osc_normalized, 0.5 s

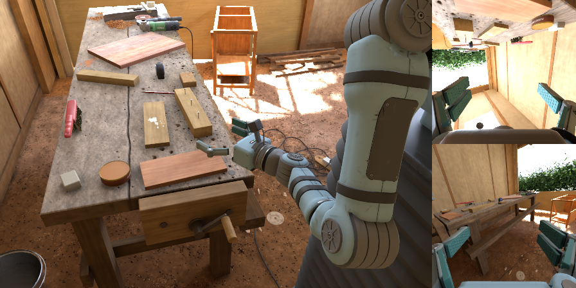R 355 -296 909, 76 64 -7, 63 -77 -11, 120. L 323 383 981, 85 52 -7, -51 86 4, 120. Camera -324 556 1449, 77 -21 -60, -26 -97 0

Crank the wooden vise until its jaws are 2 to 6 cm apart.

[-0.001, -0.001, -0.116, 0.000, 0.000, 0.000, -1.00, 0.001, -0.001, -0.118, 0.000, 0.000, 0.000, -1.00]
